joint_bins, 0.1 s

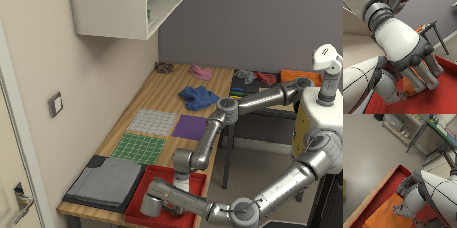R joints 88 -3 -83 57 91 -61 -11, 603 247 57, -2 -33 -94, 6 94 -33, 34, tips 14 25 134, 25 76 135, 6 76 135, -12 77 131. L joints 52 47 -40 66 121 -78 -79, 683 242 57, -2 -36 -93, 5 93 -36, 35, tips 14 -25 134, 25 -76 135, 7 -76 135, -11 -76 131. Torso joints 681. Base. Camera 499 1327 1195, 13 -84 -53, -99 -15 0

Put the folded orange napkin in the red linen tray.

127 135 128 139 127 131 134 85 128 128 128 128 128 128 128 128 128 128 128 128 128 128 128 128 128 128 129 87 128 128 128 128 128 128 128 128 128 128 128 128 128 128 128 128
